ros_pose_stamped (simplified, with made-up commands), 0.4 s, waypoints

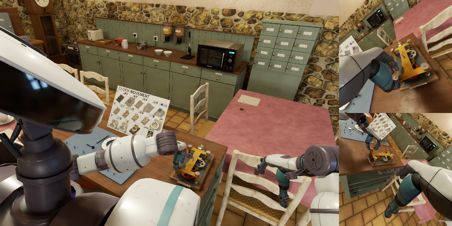R 495 -455 251, 0 0 -100, 87 50 0, 119, tips 21 -14 152, 30 130 154, 6 130 155. L 637 -78 104, 5 1 -100, -100 2 -5, 33, tips 22 -32 153, 34 -85 155, 9 -85 155. Base. Camera -108 -245 837, 83 25 -50, 30 -95 3
right_pose: {position: {x: 0.4949, y: -0.4553, z: 0.2510}, orientation: {x: -0.501, y: -0.866, z: 0.002, w: 0.001}}
right_gripper: {position: 0.1190}
right_thumb: {thumb_x: 0.0213, thumb_y: -0.0136, thumb_z: 0.1519}
right_index: {index_x: 0.0299, index_y: 0.1296, index_z: 0.1536}
right_middle: {middle_x: 0.0057, middle_y: 0.1303, middle_z: 0.1545}
left_pose: {position: {x: 0.6373, y: -0.0785, z: 0.1044}, orientation: {x: -0.698, y: 0.715, z: -0.015, w: 0.019}}
left_gripper: {position: 0.0332}
left_thumb: {thumb_x: 0.0221, thumb_y: -0.0315, thumb_z: 0.1527}
left_index: {index_x: 0.0340, index_y: -0.0854, index_z: 0.1547}
left_middle: {middle_x: 0.0092, middle_y: -0.0849, middle_z: 0.1550}
base: {forward: 0.0000, left: 0.0000, turn_left: 0.000}

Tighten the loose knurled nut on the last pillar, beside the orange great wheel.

right_pose: {position: {x: 0.4953, y: -0.4559, z: 0.2514}, orientation: {x: -0.501, y: -0.866, z: 0.003, w: 0.001}}
right_thumb: {thumb_x: 0.0212, thumb_y: -0.0135, thumb_z: 0.1519}
right_index: {index_x: 0.0300, index_y: 0.1295, index_z: 0.1536}
left_pose: {position: {x: 0.6330, y: -0.0730, z: 0.1008}, orientation: {x: -0.698, y: 0.716, z: -0.013, w: 0.011}}
left_gripper: {position: 0.0285}
left_thumb: {thumb_x: 0.0215, thumb_y: -0.0364, thumb_z: 0.1519}
left_index: {index_x: 0.0335, index_y: -0.0824, index_z: 0.1547}
left_middle: {middle_x: 0.0092, middle_y: -0.0806, middle_z: 0.1535}
base: {forward: 0.0002, left: 0.0001, turn_left: 0.000}
